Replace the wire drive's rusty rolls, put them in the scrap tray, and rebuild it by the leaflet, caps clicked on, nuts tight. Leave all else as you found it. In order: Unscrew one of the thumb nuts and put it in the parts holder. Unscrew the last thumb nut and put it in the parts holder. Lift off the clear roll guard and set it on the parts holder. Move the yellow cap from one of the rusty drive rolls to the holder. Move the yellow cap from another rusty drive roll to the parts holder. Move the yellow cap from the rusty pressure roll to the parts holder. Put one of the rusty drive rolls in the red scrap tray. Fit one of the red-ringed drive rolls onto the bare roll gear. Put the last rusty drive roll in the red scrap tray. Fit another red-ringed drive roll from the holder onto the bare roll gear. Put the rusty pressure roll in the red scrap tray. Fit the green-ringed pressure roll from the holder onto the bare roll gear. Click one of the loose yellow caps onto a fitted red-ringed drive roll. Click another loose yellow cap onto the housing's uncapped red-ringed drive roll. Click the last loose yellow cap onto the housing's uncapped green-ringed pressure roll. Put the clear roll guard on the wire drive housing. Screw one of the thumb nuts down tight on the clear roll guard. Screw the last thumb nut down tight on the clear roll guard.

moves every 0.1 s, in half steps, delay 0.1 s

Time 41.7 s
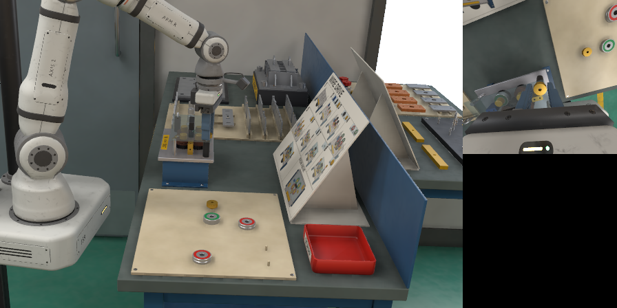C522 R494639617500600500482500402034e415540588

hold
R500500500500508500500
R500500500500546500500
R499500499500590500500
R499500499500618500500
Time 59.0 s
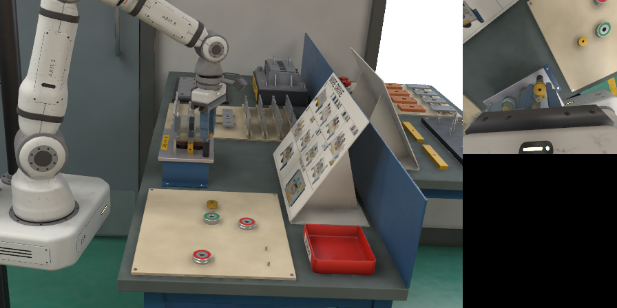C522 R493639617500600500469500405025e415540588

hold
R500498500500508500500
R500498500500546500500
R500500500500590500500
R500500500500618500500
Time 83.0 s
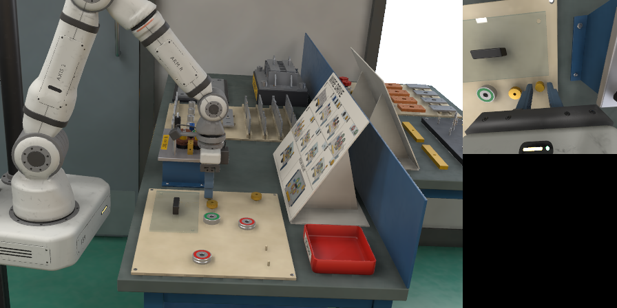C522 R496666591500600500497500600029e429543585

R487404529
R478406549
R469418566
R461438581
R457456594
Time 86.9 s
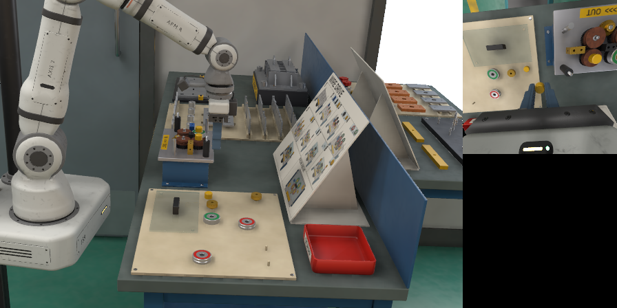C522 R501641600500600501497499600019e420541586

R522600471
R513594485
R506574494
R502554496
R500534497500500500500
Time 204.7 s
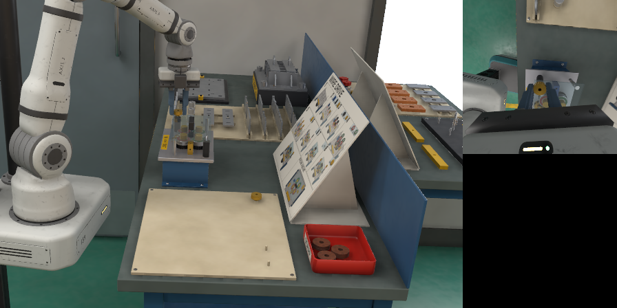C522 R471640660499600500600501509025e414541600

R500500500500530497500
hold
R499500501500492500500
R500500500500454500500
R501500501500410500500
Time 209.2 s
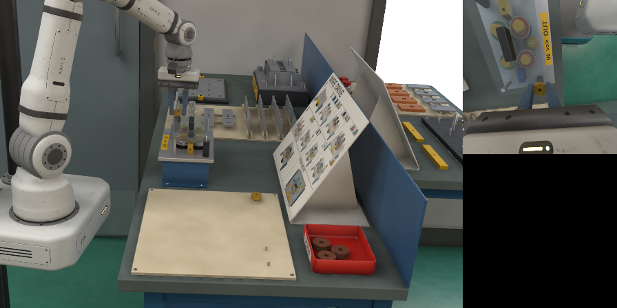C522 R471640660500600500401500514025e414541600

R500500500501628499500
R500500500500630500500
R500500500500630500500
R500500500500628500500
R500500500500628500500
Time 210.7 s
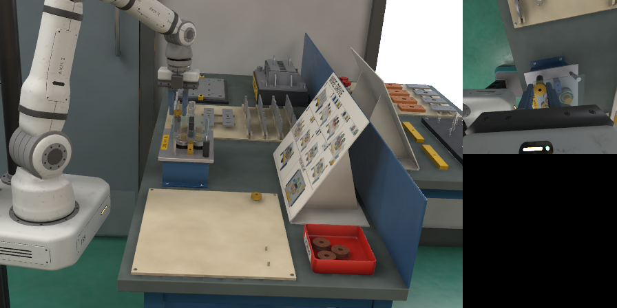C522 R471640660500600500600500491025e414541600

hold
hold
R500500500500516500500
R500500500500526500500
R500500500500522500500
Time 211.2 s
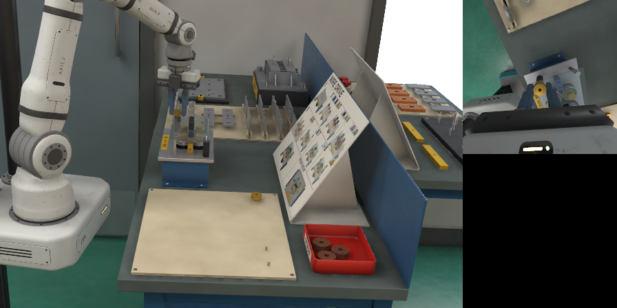C522 R471640660500600500597500477025e414541600

hold
hold
R500500500500502500511
hold
hold
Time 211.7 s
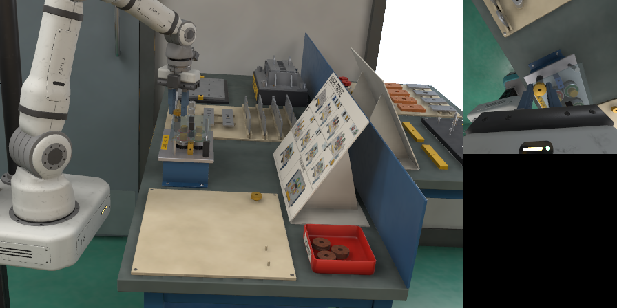C522 R471640660500600500595500468025e414541600

hold
R500496500
R500486500
R500474497500498500500
R507452490500492500500
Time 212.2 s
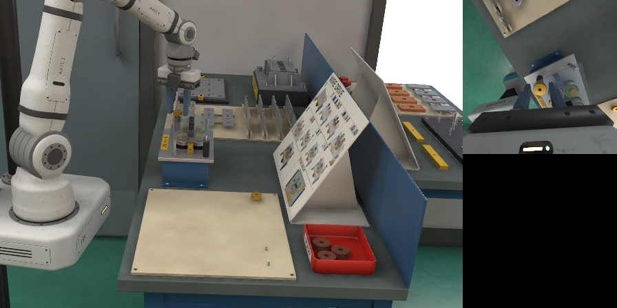C522 R471639660500600500595500467036e414541599

R517438478500482500503
R535444458500468500500
R548464440500452500500
R563488424500440500500
R570506414500432500500
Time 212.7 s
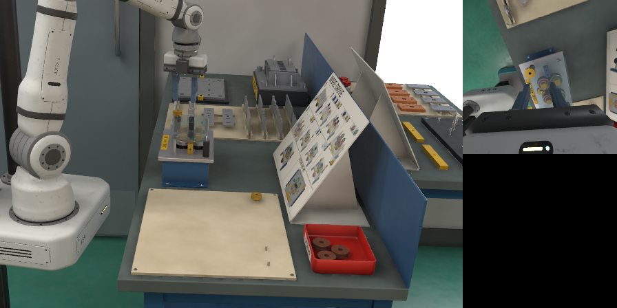C522 R477627653500600500599500488039e412540594

R573516408499428499500
R573518408497426500500
R573518408497424500500
R573520408499424501500
R573518408500426500500
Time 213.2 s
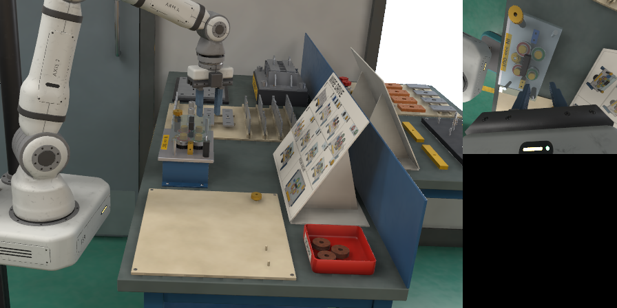C522 R495630630500600500587500549039e417541591

R574518410499426499500
R574518410499426499500
R574524410499426499500
R568536412500430500500
R564550419499434501500
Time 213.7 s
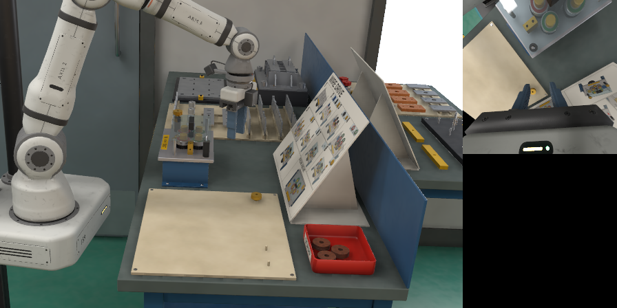C522 R513635607500600501540500592039e429544589

R554570435497446500500
R542586451499458499500
R525588471499474499500
R513576485499486499500
R503554494
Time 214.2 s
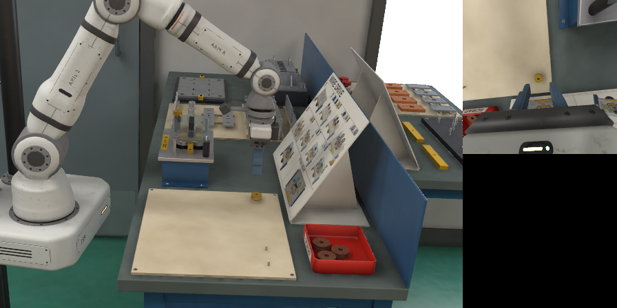C522 R525652592500600500499500600039e444550586

R501534499
R500516500
R500506500
hold
hold
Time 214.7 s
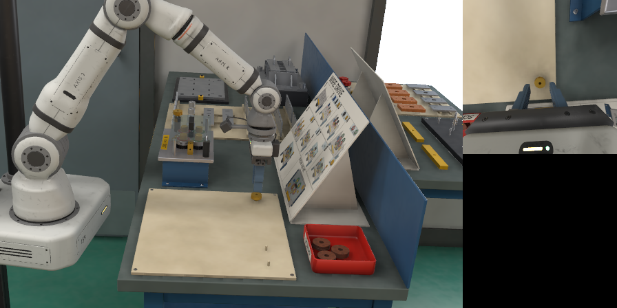C522 R526661591500600500496500600039e448552586

hold
R500508500
R500516500
R500528500
R500532500
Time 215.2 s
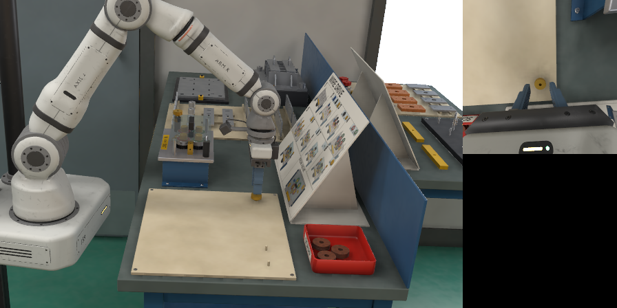C522 R526663591500600500497500600039e449553586

R499528501
R500520500
hold
hold
hold
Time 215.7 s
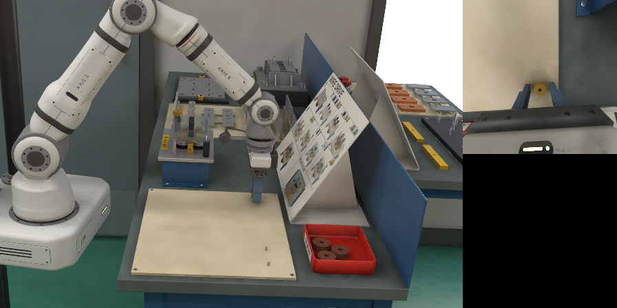C522 R526668591500600500497500600039e452554586

R500500500500500500461
hold
hold
hold
hold
hold
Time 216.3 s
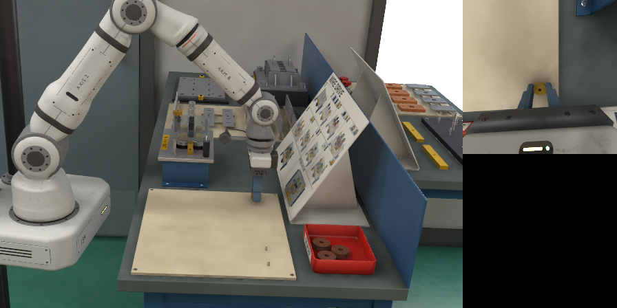C522 R526668591500600500497500600025e452554586

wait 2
R499488501
R499474501500496500500
R496448504500486500500
R488430508500472500500
R477420516500444500500
R468424525501418501500
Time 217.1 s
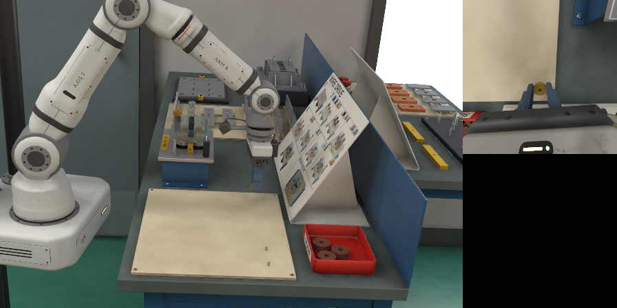C522 R525659592500600500487500599025e447551586

R461440532500398503500
R460456533499392501500
R457468533500388500500
R457470533501388501500
R457472533500388503500
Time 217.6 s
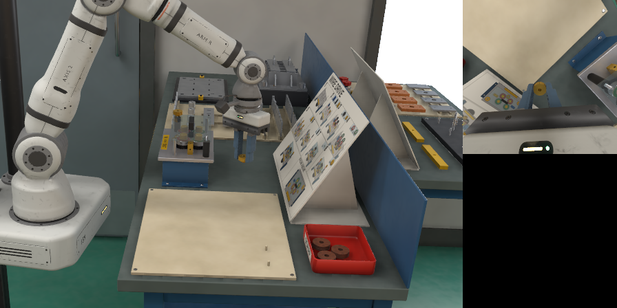C522 R516645599501600500417501556025e434545587

R458472534499388501500
R457472533500388500500
R457472533501388501500
R458472532501388501500
R460472533500388500500
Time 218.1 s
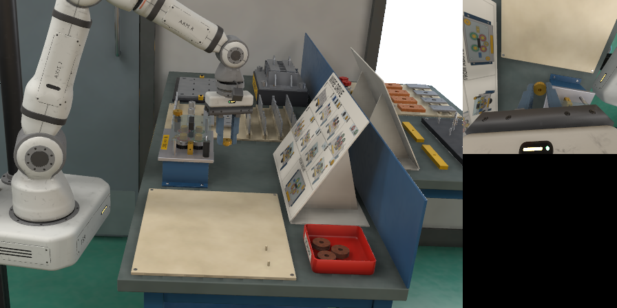C522 R505638608500600500408500462025e423542588

R458472532500390500500
R461474532499396501500
R467486526500414503500
R476500518501436501500
R486512511501462501500
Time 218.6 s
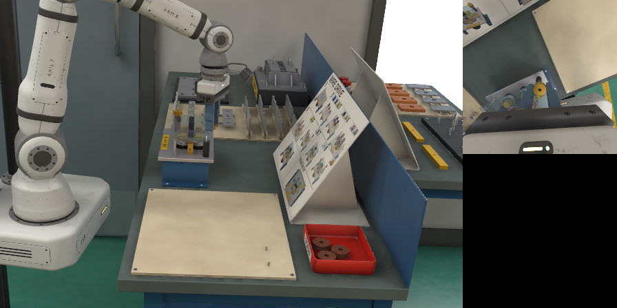C522 R495632616500600500474500404025e414540587

R494518506500482500500
hold
R500506500
hold
hold
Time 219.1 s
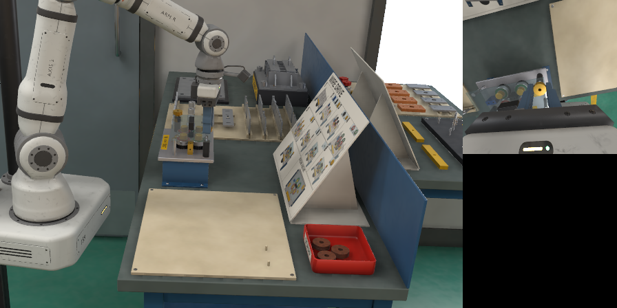C522 R493635617500600500491500400025e414540588

R500506500
R500514500
R500518500
R500516500
R500510500
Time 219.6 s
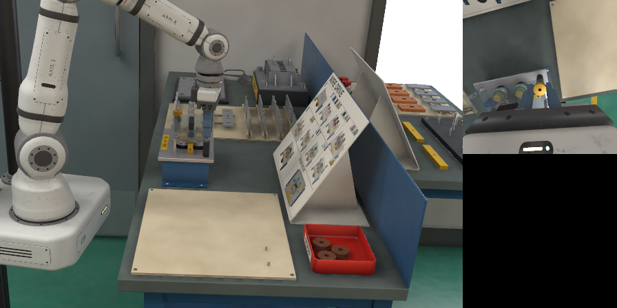C522 R493638617500600500491500400025e415540588

hold
hold
R500502500500546500500
R500502500500594500500
R500502500500622500500
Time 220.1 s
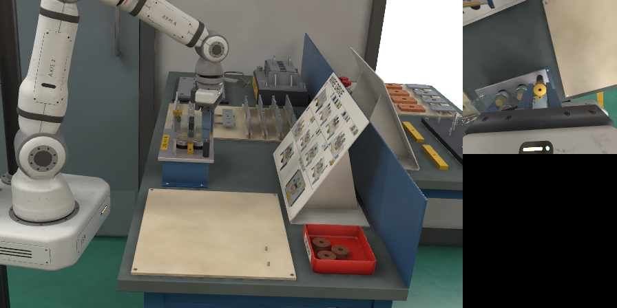C522 R493639617500600500472500404025e415540588

R500502500500626500500
R500502500500628500500
R501502501500630497500
R501502501500630497500
R501502501501630499500
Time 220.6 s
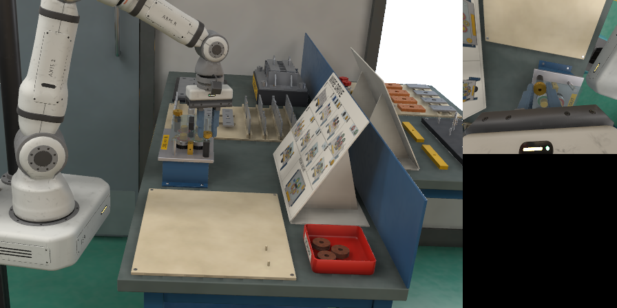C522 R493639617500600500402500481025e415540588

R501502501501630499500
R501502501501630499500
R501502501500630497500
R501502501500630497500
R501502501500630497500
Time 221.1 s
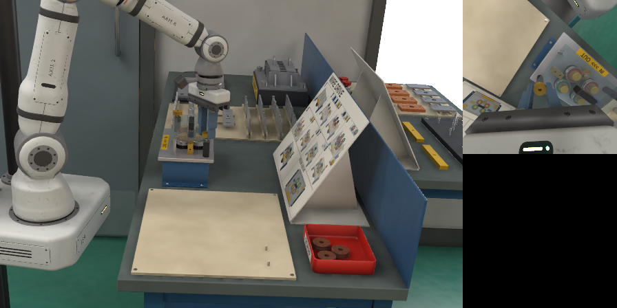C522 R493639617500600500441500580025e415540588

R503502500500630500500
R503502500500630500500
R503502500500630497500
R503502500500630497500
R503502500499630499500
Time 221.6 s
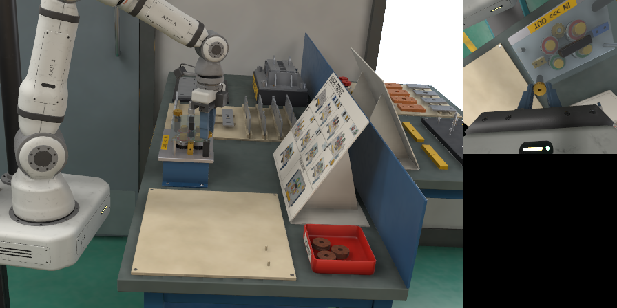C522 R493639617500600500547500588025e415540588

R503502500500630500500
R503502500500630497500
R501502499500630497500
R501502499500630497500
R501502499500626500500
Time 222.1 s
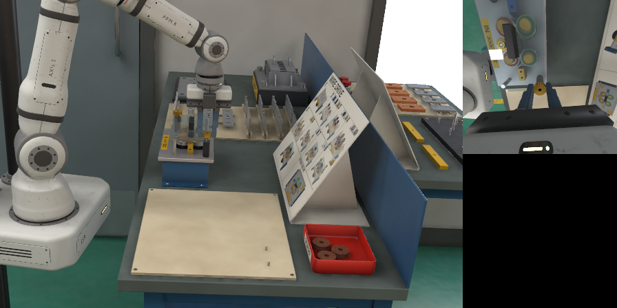C522 R493639617500600500600500496025e415540588

R501502499499616499510
R501502499499576499500
hold
hold
hold
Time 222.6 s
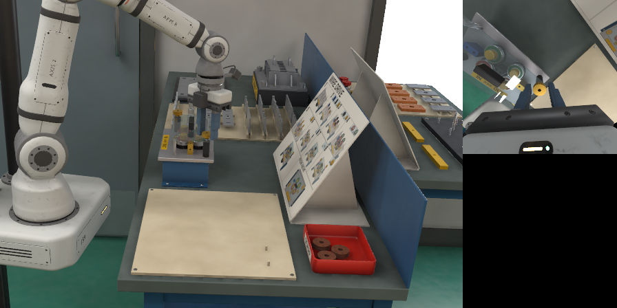C522 R494639617500600500576500435035e416540588

hold
R500500500500494500500
R500498500500454500500
R500498500500410500500
R500498500500382500500
R499498501500374500500
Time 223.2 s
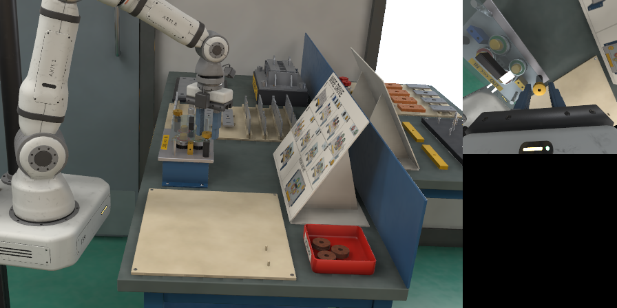C522 R494639617500600500592500461035e415540588

R500498500501372501500
R500500500500372503500
R500500500499372501500
R500500500500372500500
R499498499500372500500
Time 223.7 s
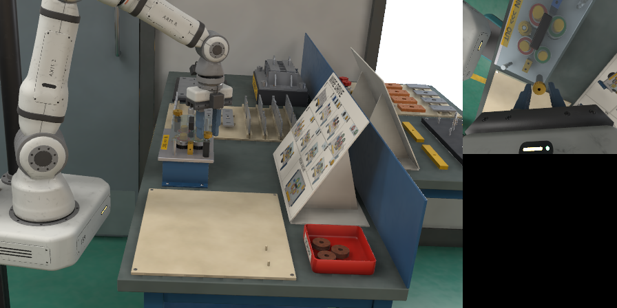C522 R494639617500600500576500565035e415540588

R499500499499372501500
R500500500499370501500
R500500500499370501500
R500500500500372500500
R500500500500372500500
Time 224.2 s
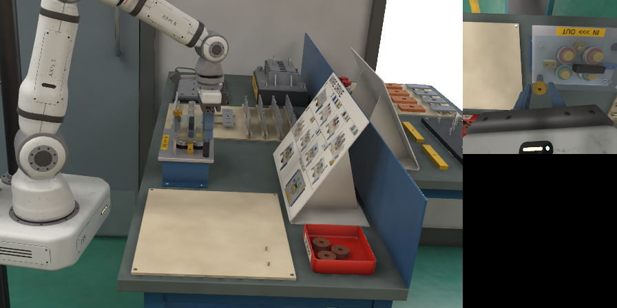C522 R493639617500600500474500597035e415540588

R500500500499372501500
R500500500499372501500
R500500500500372503500
R500498500501372501500
R500500500500372500500
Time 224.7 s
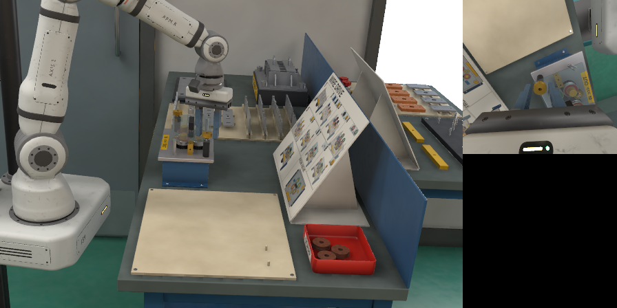C522 R493639617500600500402500519035e415540588

R500500500500372500500
R500500500500370500500
R500500500500372500500
R500500500500374500500
R500498500500386500465
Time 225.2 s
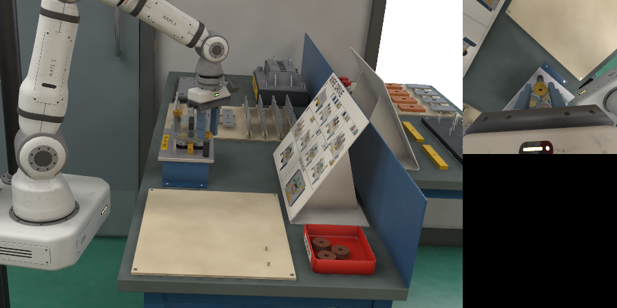C522 R493639617500600500441500420035e415540588

R500500500500426500500
R500500500500470500500
hold
hold
hold
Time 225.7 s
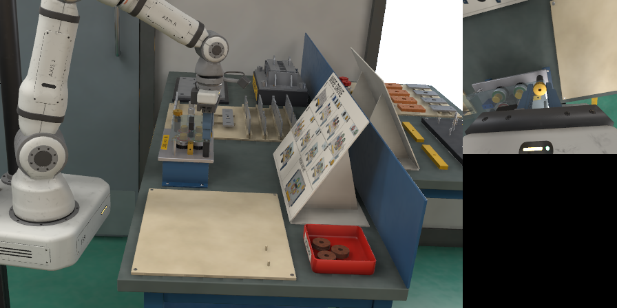C522 R493639617500600500491500400025e415540588

R500498500500508500500
R500498500500546500500
R500500500500590500500
R500500500500618500500
R500498500500626500500
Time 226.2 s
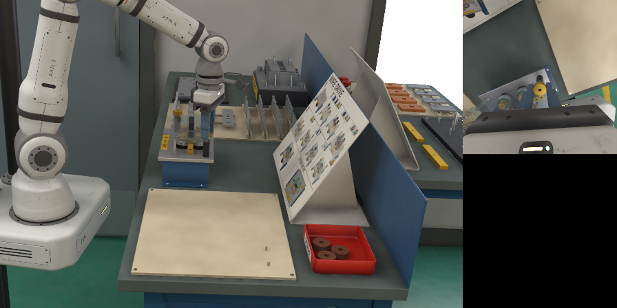C522 R493639617500600500462500408025e415540588

R500498500500628500500
R501498501499628499500
R501500501499628499500
R501500501500628497500
R501500501501630499500
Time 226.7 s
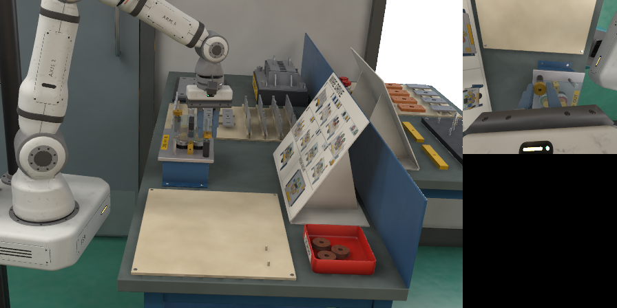C522 R493639617500600500400500493025e415540588

R501500501501630499500
R501498501500628497500
R501498501500628497500
R501498501500628497500
R501498501500628497500
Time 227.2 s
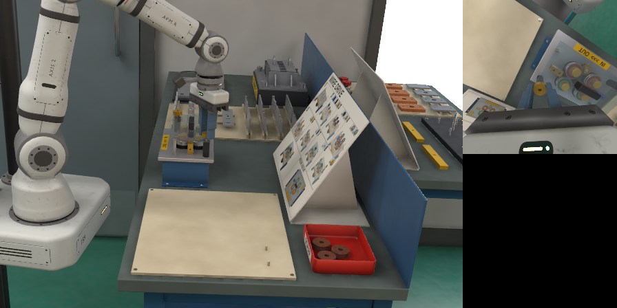C522 R493639617499600500451500587025e415540588

R503500500500628497500
R503500500500630497500
R503498500499630499500
R503498500499628499500
R503498500500628497500
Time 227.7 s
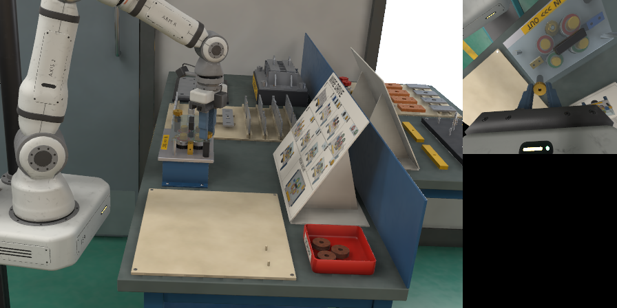C522 R493639617500600500557500582025e415540588

R503498500500628497500
R501498499500628497500
R501500499501628499500
R501500499501626499500
R501500499499616499510
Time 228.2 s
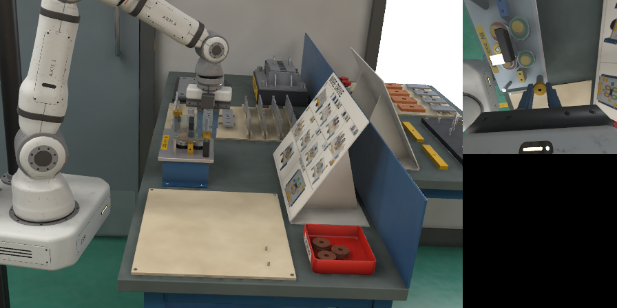C522 R493639617500600500599500484025e415540588

R501500499499574499500
R500500500499530499500
hold
R499498501500500500500
hold
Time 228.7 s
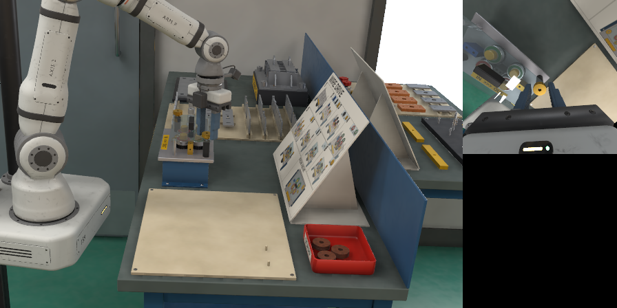C522 R493639617500600500576500435035e415540588

hold
hold
R500500500500452500500
R500500500500406500500
R500500500500378500500
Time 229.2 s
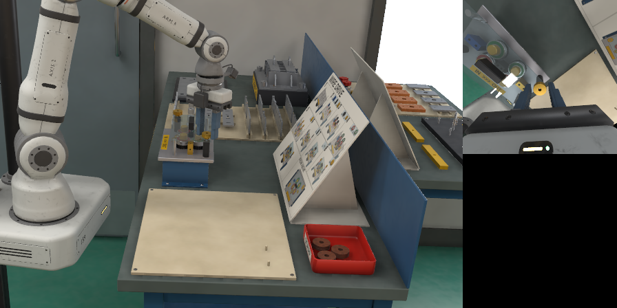C522 R493639617500600500588500452035e415540588

R500500500500374500500
R500500500499372501500
R500500500499372501500
R500500500500372503500
R500500500500372503500
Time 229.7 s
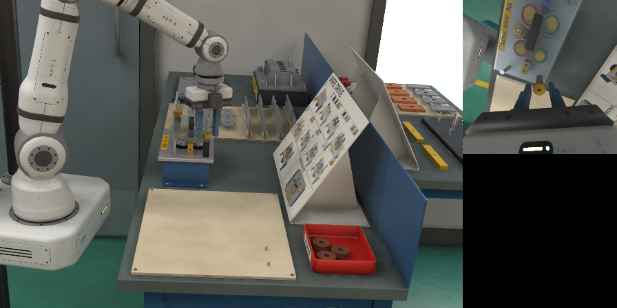C522 R493639617500600500583500556035e415540588

R501500499500372500500
R500500500500372500500
R499498499500372500500
R500498500499370501500
R500500500499370501500
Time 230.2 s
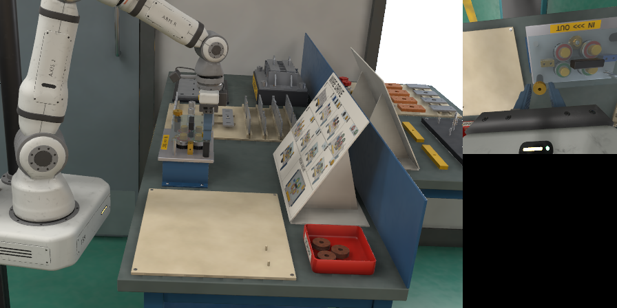C522 R493639617500600500485500599035e415540588

R500500500499372501500
R500500500500372500500
R500500500500372500500
R500500500499372501500
R500500500499372501500
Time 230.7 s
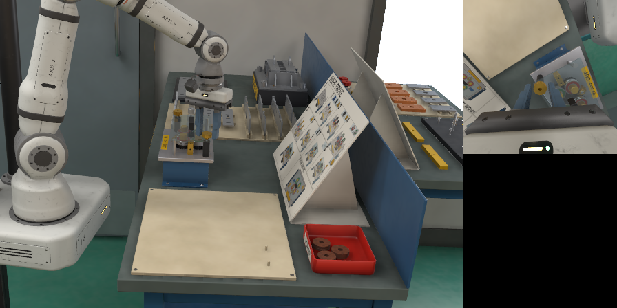C522 R493639617500600500404500530035e415540588

R500500500499372501500
R499500499501372501500
R500500500501370501500
R500500500500372500500
R500498500500374500500
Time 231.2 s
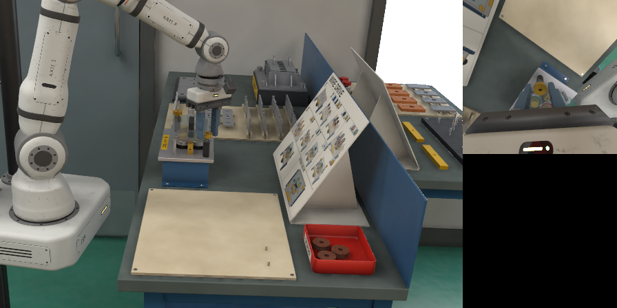C522 R493639617500600500432500426035e415540588

R500498500500386500465
R500500500500426500500
R500500500500470500500
hold
hold
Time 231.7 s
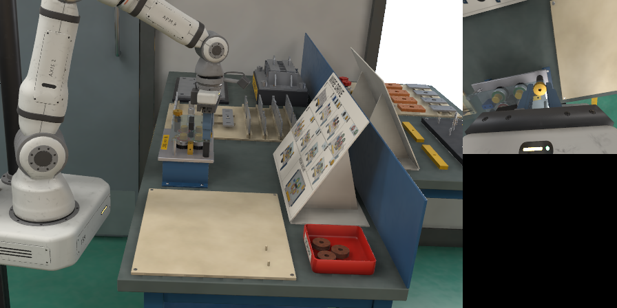C522 R493639617500600500491500400025e415540588

hold
R500500500500508500500
R500500500500546500500
R500500500500590500500
R500500500500618500500
